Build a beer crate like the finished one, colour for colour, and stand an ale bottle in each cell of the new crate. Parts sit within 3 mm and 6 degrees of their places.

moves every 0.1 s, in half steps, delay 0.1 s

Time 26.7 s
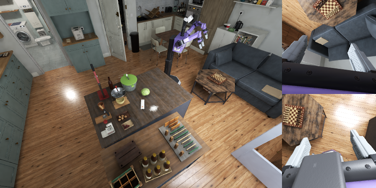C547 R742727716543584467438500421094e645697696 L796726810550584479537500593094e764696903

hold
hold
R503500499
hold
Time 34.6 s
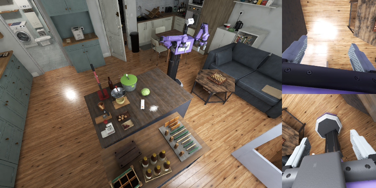C547 R650727678500600499400500505094e579693718 L728728689500600500596500529094e749666769

B562501509
B565501508
B568501509
B571501509
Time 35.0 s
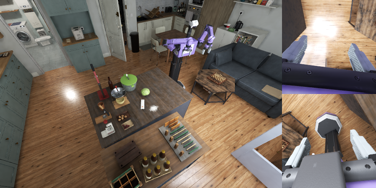C547 R661728652500600500400500503094e589693690 L739728665500600500595500532094e757666746

B573501510
B574501510
B575501509
B575501510
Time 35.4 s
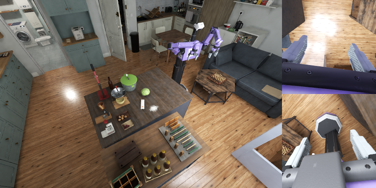C547 R675728622500600500400500500094e602693658 L752728637500600500594500535094e768666719

B575501510
B575501510
B574500509
B573500509
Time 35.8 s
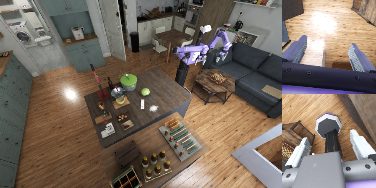C547 R690728591500600500400500496094e616693625 L767728609500600500593500538094e780666692

B571501510
B569501512
B566501509
B563500507
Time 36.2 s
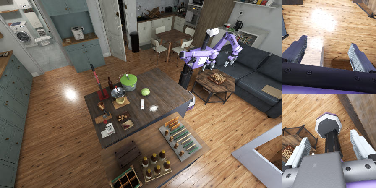C547 R706728562500600500400500493094e630693594 L782728582500600500591500541094e792666666

B559500507
B555500508
B551501509
B547500507
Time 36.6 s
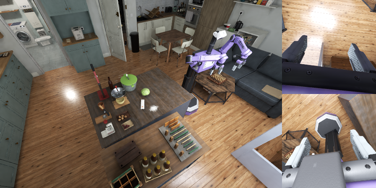C547 R719728538500600500400500491094e643693569 L794728560500600500591500543094e803666644

B543500505
B537500505
B532500506
B526500504
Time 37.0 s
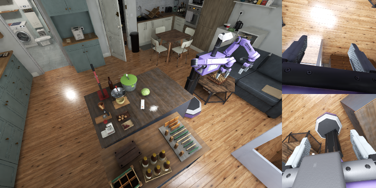C547 R729728521500600500401500489094e653693550 L804728545500600500590500544094e811666628

B521500503
B515500502
B509500501
B505500499
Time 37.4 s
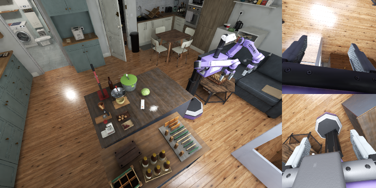C547 R734728513500600500401500488094e658693541 L809728537500600500589500545094e816666621

B509500489
B522500472
L499500494 B537499454
R501506484 B548498441
